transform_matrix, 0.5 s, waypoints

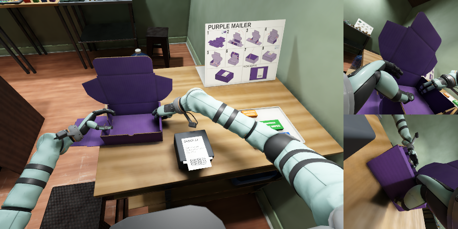R 530 -48 847, 33 15 -93, 10 98 19, 5, tips 13 34 102, 19 51 104, 4 52 105. L 514 149 897, -9 -99 -15, -99 10 -10, 50, tips 12 -7 105, 18 -70 105, 3 -70 105. Base. Head -10 46. Camera 121 -14 1388, 61 -12 -78, -17 -99 2
right matrix: -0.939 0.096 0.329 0.530 0.153 0.976 0.152 -0.048 -0.307 0.193 -0.932 0.847; gripper: 0.005; thumb: 0.013 0.034 0.102; index: 0.019 0.051 0.104; middle: 0.004 0.052 0.105
left matrix: -0.116 -0.989 -0.087 0.514 -0.136 0.103 -0.985 0.149 0.984 -0.102 -0.147 0.897; gripper: 0.050; thumb: 0.012 -0.007 0.105; index: 0.018 -0.070 0.105; middle: 0.003 -0.070 0.105
base: 0.000 0.000 0.000
head: -0.173 0.802

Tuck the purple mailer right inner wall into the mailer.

right matrix: -0.835 0.018 0.549 0.569 0.080 0.993 0.089 -0.046 -0.544 0.119 -0.831 0.845; gripper: 0.000; thumb: 0.015 0.040 0.100; index: 0.017 0.045 0.102; middle: 0.004 0.049 0.103
left matrix: -0.094 -0.995 -0.018 0.538 -0.138 0.031 -0.990 0.146 0.986 -0.090 -0.140 0.893; gripper: 0.049; thumb: 0.008 -0.008 0.104; index: 0.018 -0.071 0.105; middle: 0.001 -0.070 0.106
